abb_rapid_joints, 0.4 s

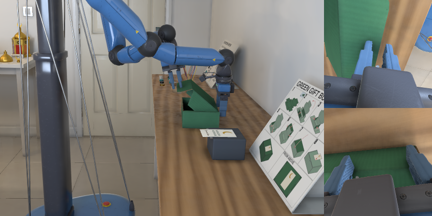R joints -14 38 49 7 -85 11, 627 -49 869, -1 12 -99, 4 -99 -12, 94. L joints -38 9 110 -9 -109 -53, 435 -24 960, 22 1 -97, -97 -4 -22, 22. Torso joints 745. Base. Camera 456 -1642 1304, -5 96 -27, 100 6 2
T_ROB_R: MoveAbsJ [-14.3,37.8,49.0,6.7,-85.5,11.4], vmax, fine, tool0;
T_ROB_R: g_MoveTo 94.0;
T_ROB_L: MoveAbsJ [-38.3,9.1,109.9,-8.6,-108.8,-53.1], vmax, fine, tool0;
T_ROB_L: g_MoveTo 21.6;
Set_torso [744.9];
Set_base [0.0,0.0,0.0];

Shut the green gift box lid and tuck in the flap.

T_ROB_R: MoveAbsJ [-14.4,37.4,49.7,6.7,-85.8,11.5], vmax, fine, tool0;
T_ROB_L: MoveAbsJ [-36.0,11.1,104.1,-6.3,-107.9,-54.0], vmax, fine, tool0;
T_ROB_L: g_MoveTo 21.8;
Set_base [-0.1,0.0,0.0];
